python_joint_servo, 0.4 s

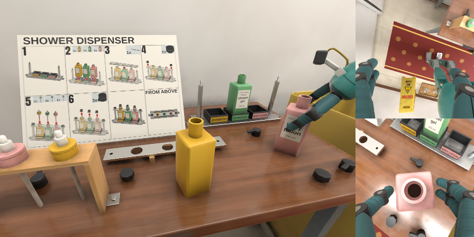R joints 65 115 -94 123 -93 19 -85, 365 -448 90, 48 17 -86, 35 -94 0, 76, tips 0 -47 145, 12 46 146, -12 46 146. L joints 65 93 -21 111 -69 115 -47, 343 380 352, 0 0 -100, 0 -100 0, 126, tips 0 75 145, 12 -74 147, -12 -74 147. Torso joints 480. Base. Head -27 27. Camera 190 -42 264, 79 -40 -45, -45 -89 0
right.servo_j([1.143, 2.002, -1.636, 2.148, -1.623, 0.328, -1.487])
right.gripper.move(0.076)
right.move_thumb(0.000, -0.047, 0.145)
right.move_index(0.012, 0.046, 0.146)
right.move_middle(-0.012, 0.046, 0.146)
left.servo_j([1.131, 1.624, -0.369, 1.939, -1.197, 2.016, -0.821])
left.gripper.move(0.126)
left.move_thumb(0.000, 0.075, 0.145)
left.move_index(0.012, -0.074, 0.147)
left.move_middle(-0.012, -0.074, 0.147)
torso.move(0.480)
base.move(0.000, 0.000, 0.000)
head.move(-0.471, 0.472)

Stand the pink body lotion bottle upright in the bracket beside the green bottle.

right.servo_j([1.232, 1.886, -1.508, 2.065, -1.524, 0.817, -1.440])
right.gripper.move(0.075)
